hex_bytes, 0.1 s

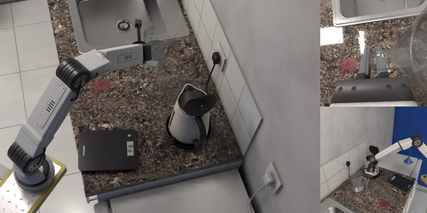R -39 1412 1133, -23 69 68, 96 4 27, 10. Camera 1591, 4 85 52, 100 -5 0

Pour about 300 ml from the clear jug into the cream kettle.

8337E77A17798148CFFFC
